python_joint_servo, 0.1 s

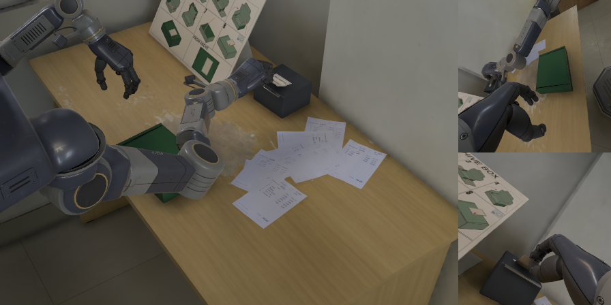R joints -1 60 -75 40 -42 -48 108, 786 -36 108, 79 -9 -61, 61 -7 79, 0, tips 15 42 123, 24 53 125, 7 53 125, -9 40 58, -21 40 53. L joints 50 55 -56 99 74 -95 -34, 462 184 138, -3 6 -100, -39 92 7, 50, tips 15 -14 124, 24 -79 125, 6 -79 125, -10 -40 66, -21 -39 60. Torso joints 494. Base. Camera -266 -884 1060, 54 51 -67, 68 -73 0
right.servo_j([-0.013, 1.047, -1.311, 0.691, -0.741, -0.844, 1.893])
right.gripper.move(0.000)
right.move_thumb(0.015, 0.042, 0.123)
right.move_index(0.024, 0.053, 0.125)
right.move_middle(0.007, 0.053, 0.125)
right.move_ring(-0.009, 0.040, 0.058)
right.move_little(-0.021, 0.040, 0.053)
left.servo_j([0.881, 0.960, -0.985, 1.723, 1.300, -1.666, -0.587])
left.gripper.move(0.050)
left.move_thumb(0.015, -0.014, 0.124)
left.move_index(0.024, -0.079, 0.125)
left.move_middle(0.006, -0.079, 0.125)
left.move_ring(-0.010, -0.040, 0.066)
left.move_little(-0.021, -0.039, 0.060)
torso.move(0.494)
base.move(0.000, 0.000, 0.000)

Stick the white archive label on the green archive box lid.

right.servo_j([-0.010, 1.084, -1.282, 0.699, -0.700, -0.824, 1.832])
right.move_thumb(0.017, 0.052, 0.120)
right.move_index(0.022, 0.047, 0.122)
right.move_middle(0.006, 0.047, 0.121)
right.move_ring(-0.010, 0.041, 0.057)
right.move_little(-0.021, 0.040, 0.052)
left.move_index(0.024, -0.080, 0.125)
left.move_ring(-0.010, -0.040, 0.067)
left.move_little(-0.021, -0.039, 0.059)
